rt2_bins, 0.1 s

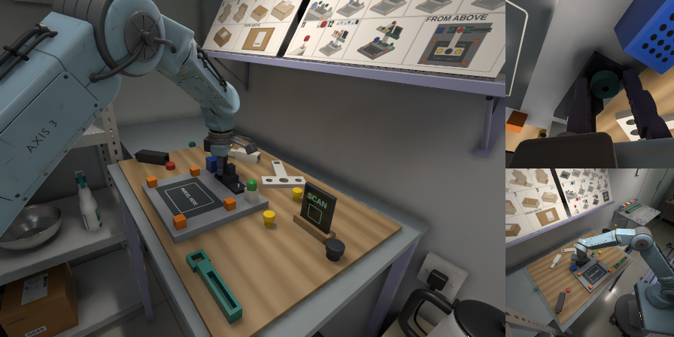R 646 -134 65, 0 0 -100, 100 5 0, 32. Camera 43 -358 392, 87 19 -44, 24 -97 5

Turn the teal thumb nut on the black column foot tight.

0 129 130 128 128 128 88 171
